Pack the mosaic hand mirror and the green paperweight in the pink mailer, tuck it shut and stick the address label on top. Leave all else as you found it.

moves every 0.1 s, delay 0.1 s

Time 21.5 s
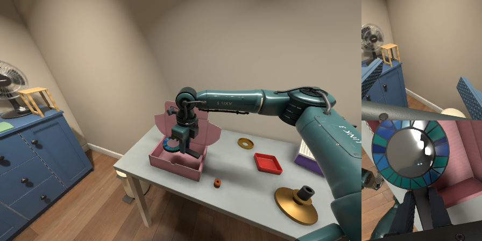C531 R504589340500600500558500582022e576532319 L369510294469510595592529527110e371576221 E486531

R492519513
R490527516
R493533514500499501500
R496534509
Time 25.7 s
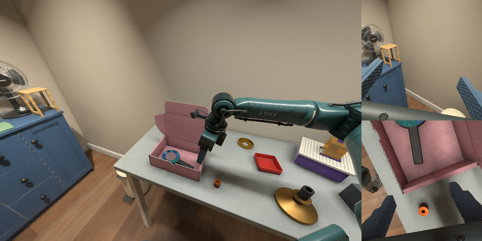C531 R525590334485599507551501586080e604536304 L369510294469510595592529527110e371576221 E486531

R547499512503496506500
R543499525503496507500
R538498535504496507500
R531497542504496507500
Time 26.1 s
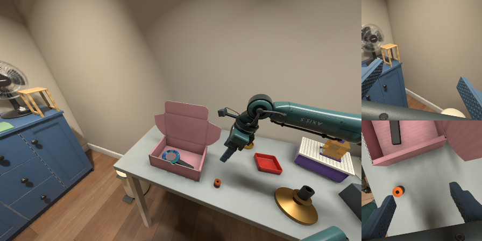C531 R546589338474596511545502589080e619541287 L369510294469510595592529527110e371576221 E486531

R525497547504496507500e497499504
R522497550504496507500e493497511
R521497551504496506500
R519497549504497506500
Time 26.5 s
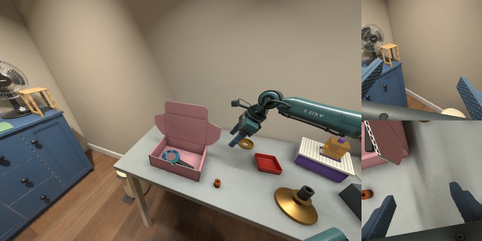C531 R558588357463592514540502592080e619541287 L369510294469510595592529527110e371576221 E486531

R516497545504497506500
R511498535503497505500
R507499523502498503500
R503500511
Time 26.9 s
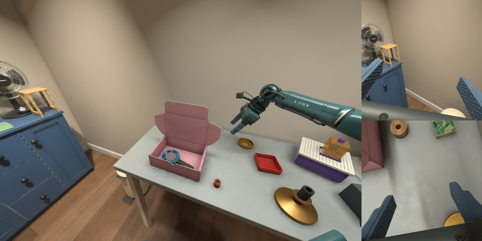C531 R565587376454587517535501594080e613541295 L369510294469510595592529527110e371576221 E486531

hold
hold
hold
hold
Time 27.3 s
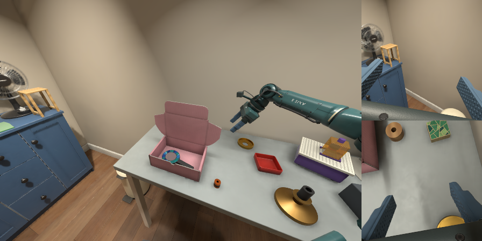C531 R566587378453587517534500594080e611542297 L369510294469510595592529527110e371576221 E486531

B503502502
B513509509
R499500501 B524517517
B529521521
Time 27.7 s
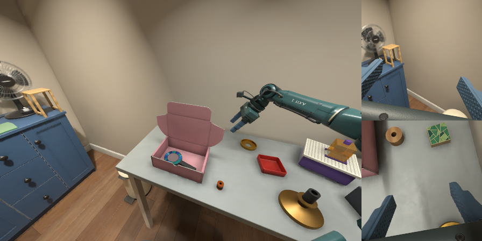C531 R566587379453587518534500594080e613542296 L369510294469509594592529527110e372576221 E486531

B525518518
B514510510
hold
hold
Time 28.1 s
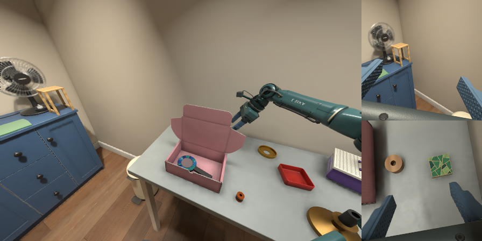C531 R566587378454587517534500594080e612541297 L369511294469510595592529527110e372575220 E486531

hold
hold
hold
hold
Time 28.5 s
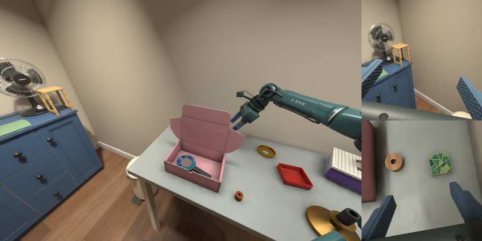C531 R566587378453587517534500594080e611541297 L369510294469510595592529527110e371576221 E486531

R497504506
R493508514
R488515525
R485520532
R483526530500500501500
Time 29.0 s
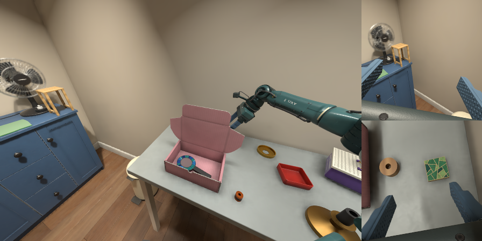C531 R564590384453587517534500594080e606543303 L369510294469510594592529527110e371576221 E486531

R484529524
R487531515
R489530508
R492524504
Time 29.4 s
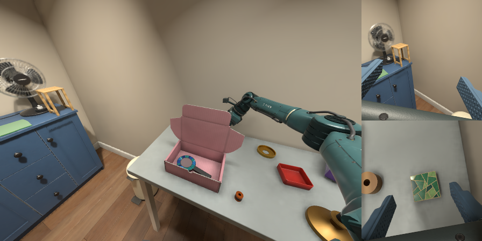C531 R557602395453587517534500594080e594548312 L369510294469510594592529527110e371575221 E486531

R495515502
R497507501
hold
hold
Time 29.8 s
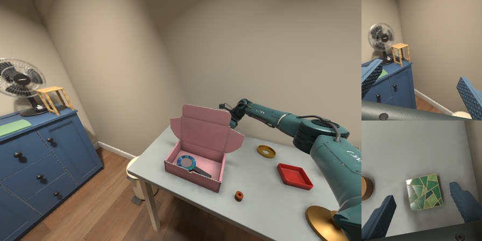C531 R555609396453586517534500594080e591551313 L369510294469510594592529527110e371576221 E486531

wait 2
R500506500
R499511501
R497515501
R496515502
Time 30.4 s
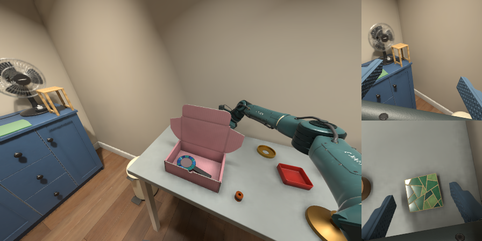C531 R554612396453587517534500594080e590553314 L369510294469510595592529527110e371576221 E486531

R496513502500501500500
R497510501
hold
hold
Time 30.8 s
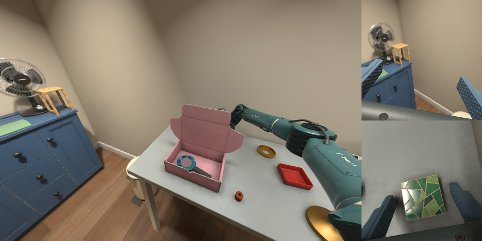C531 R553617397453587517535500594080e588555314 L369510294469510595592529527110e371576221 E486531

R500500500
hold
R500500500500500500460
R500500500500500500460
R500500500500500500460
R500500500500500500460
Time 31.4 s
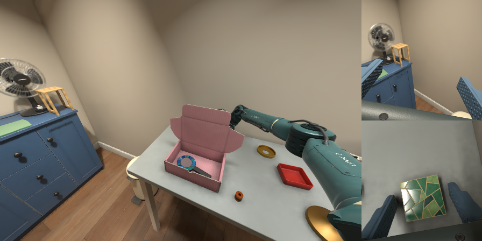C531 R553617397453587518535500594071e588555314 L369510294469510595592529527110e371576221 E486531

R500500500500500500460
R500500500500500500460
R500500500500500500490
R500500500500500500490
R500500500500500500490
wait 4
R500496500 L504503502498502500460
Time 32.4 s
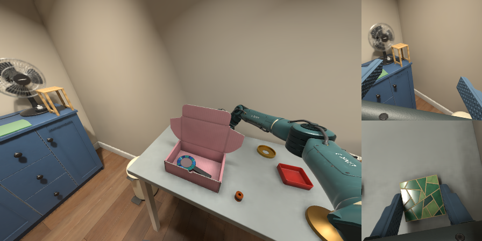C531 R553617397453587518535500594054e588555314 L369510294469510595592529527110e371576221 E486531

R500490500 L509508504495504500460
R500478500 L516513507491506500460
R500467499 L522518509488509500460
R499457496500501500500 L526521510486511500460
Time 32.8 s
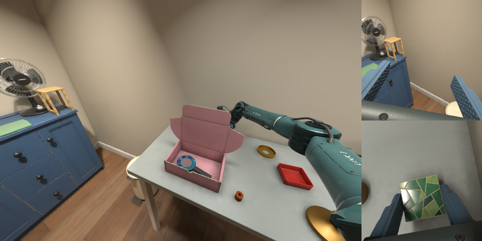C531 R553611397453587518535500594054e589553314 L374515296475519595593531518086e371574220 E486531

R496451492500503500500 L528523511485512500460
R493449487500506500500 L528523511484512500460
R492450482499508500500 L528523511484512500467
R491451479499509500500e519475485 L528522510485512500500
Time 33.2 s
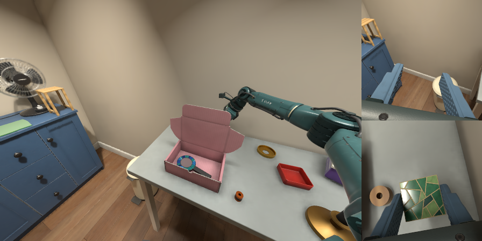C531 R551591393455587521541500591054e596544311 L386524301492540591594533494050e368567217 E486531

R490451479500509500500e516476486 L528522510485512500500
R490451479500509500500e513480487 L527522509485512500500e495474501
R490451478499510500500e509482489 L527522509485511499500e497486515
R490452478499510500500e506482491 L527522509485511499500
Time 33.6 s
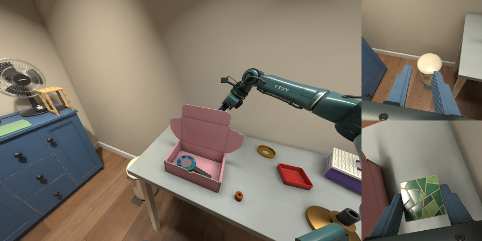C531 R546570384458587527554500584054e603535304 L398535305506560580591529471030e365555216 E486531

R489452479500509500500 L528522509485512500500
R488453478500509500500 L528521509485512500500
R486456476500510500500 L527521508485512500500
R480463472499510500500 L527521508485512500500
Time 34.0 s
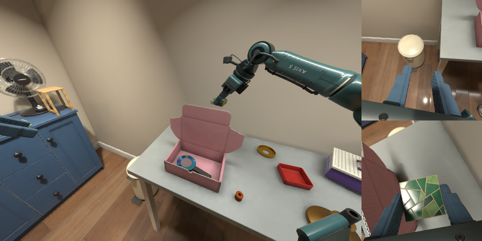C531 R541549374463587533566500575054e605527301 L410544309519576562585519450030e367555232 E486531

R474470469499510500500 L527521508485512500500e508494529
R470477467500509500500 L525520508485511500500e505488521
R467483466500509500500 L522518506487510500500e505488518
R464493467500510500500 L517514504490508500500e504492513
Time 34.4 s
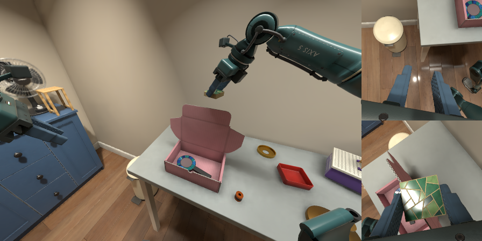C531 R530537361468587538576499565054e603520300 L421553312528588539575506434030e370554245 E486531

R463504469499510501500 L511509503494505500500e504494510
R463515472499510501500 L505504502497502500500e502497505
R465524476499510500500 L502501501
R469534483499509500500
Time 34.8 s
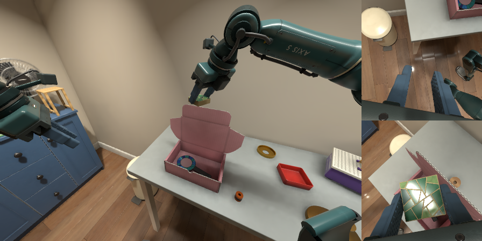C531 R514540348474587543585500552054e597514303 L425556313530591529570500429030e372551250 E486531

R475542490500509501500e482501512
R479547496500510501500e482504513
R481549497499510500500e479507515
R481550498499510500500e476511517
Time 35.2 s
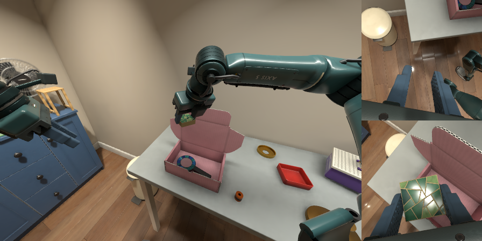C531 R503558345481587546592500539054e588514309 L425556313530591529570500429030e372551250 E486531

R481549498500510501500e473513517
R482548498500509501500e472514516
R483544498500508500500e472514514
R487533498500506500500
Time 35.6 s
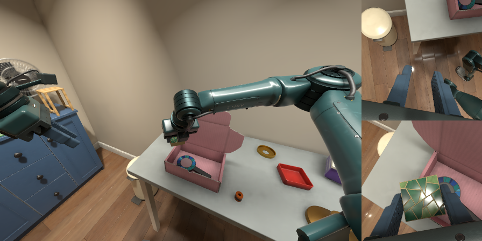C531 R495580344487587548597500526054e577519316 L425556313530591529570500429030e372551250 E486531

R492521498500504500500
R497509499
R499503500500501500500
hold
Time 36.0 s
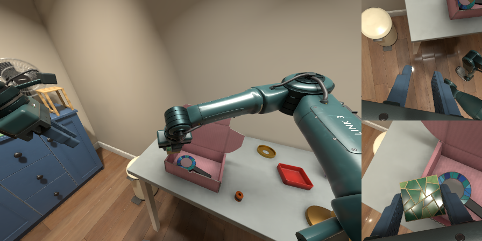C531 R492587344490587549598500521054e570523319 L425556313530591529570500429030e372551250 E486531

hold
hold
hold
R501499500
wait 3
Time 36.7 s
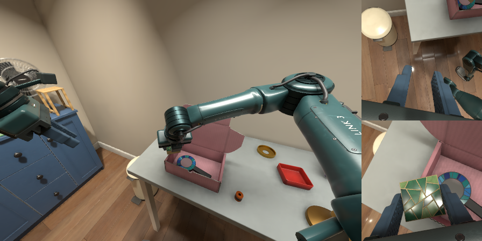C531 R492587344490587549598500520054e570523319 L425556313530591529570500429030e372551250 E486531

B500501497
B500504489
B500509477
B500514464
B501519452
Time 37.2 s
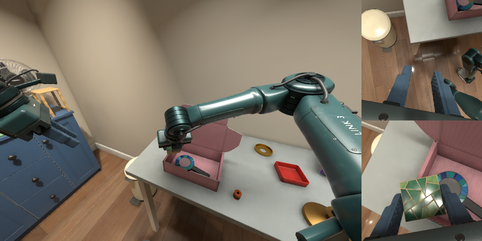C531 R492587344490587549598500520054e570523319 L425556313530591529570500429030e372551250 E486531

B502523443
B502526436
B502527430
B502529425
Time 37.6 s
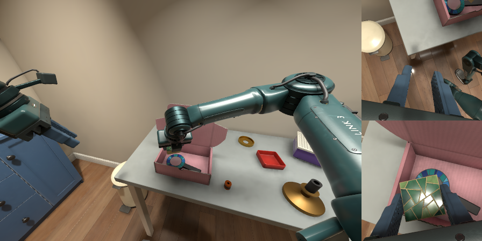C531 R492587344490587549598500520054e570523319 L425556313530591529570500429030e372551250 E486531

B502530423
B503530423
B503529425
B502527430
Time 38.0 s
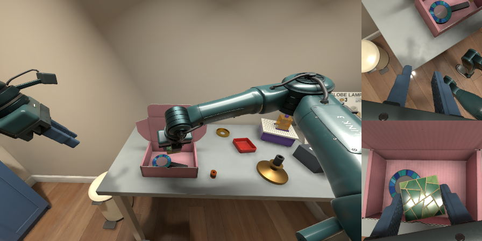C531 R492587344490587549598500520054e570523319 L425556313530591529570500429030e372551250 E486531

B501525436
B501522444
B501518454
B501513465
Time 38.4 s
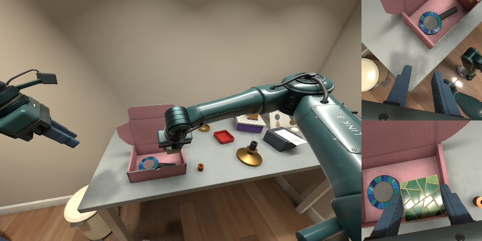C531 R492587344490587549598500520054e570523319 L425556313530591529570500429030e372551250 E486531

B501509477
B500504490
hold
hold
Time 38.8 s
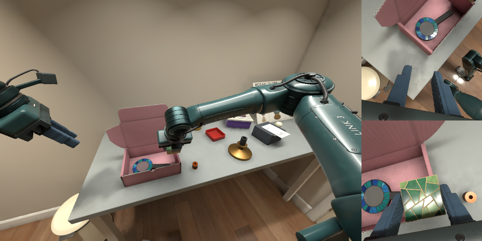C531 R492587344490587549598500520054e570523319 L425556313530591529570500429030e372551250 E486531

hold
hold
R493503500 L501501505499502501500
R484507501 L502502510499505502500
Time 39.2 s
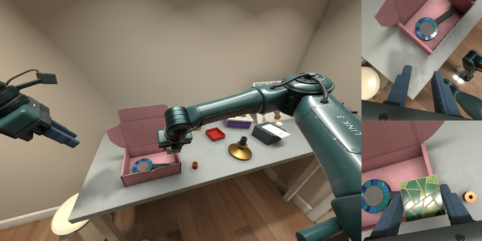C531 R492587344490587549598500520054e570523319 L425556313530591529570500429030e372551250 E486531

R476514505 L502505519498509504500e508491517
R473521509 L502506526496511506500e510482521
R478528514 L504506530496513508500e515480527
R485532518500500501500e489510504 L504507532496514508500e518482528
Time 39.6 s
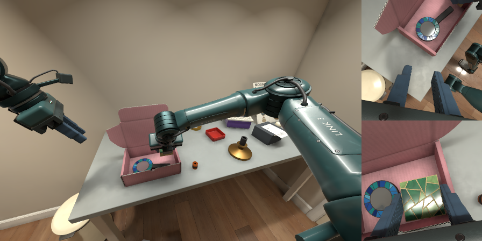C531 R483593346491587549598499520054e560527322 L426557321528593522561501421030e375547257 E486531

R491534519e488520504 L504507532496514507500e521482527
R494534518 L504507532496514507500e522481526
R496530513 L503507533497514508500e525482526
R498523509 L502507532497514507500e529485528
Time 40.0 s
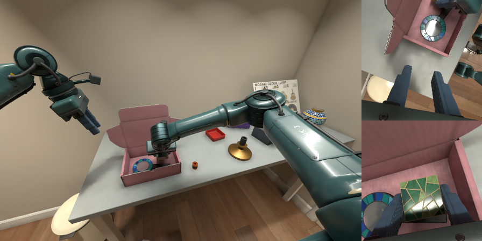C531 R478608354490587549598500520054e554536323 L427561335521597511543500410030e384539269 E486531

R499517504 L501507531497511505500
R500511502 L499507529498507504500
R500506501 L498506521
R500503500 L497505513501501501500
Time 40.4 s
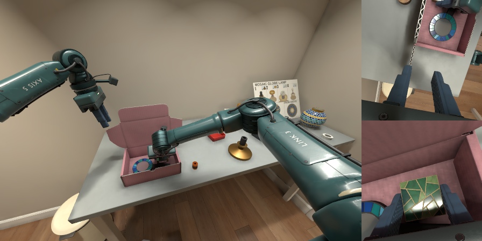C531 R478616356490587549598500520054e552540323 L428564348514599503527499404030e396534280 E486531

R500503499 L498503507
hold
hold
L499500500
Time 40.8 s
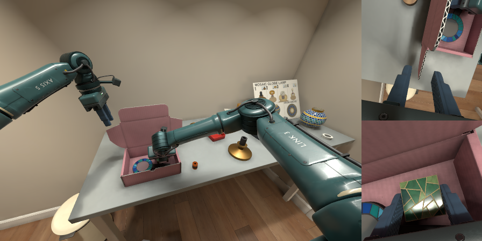C531 R478616357490586550598499520054e551541324 L427565352513599503526500404030e399534282 E486531

hold
hold
R500500500500500500500
hold
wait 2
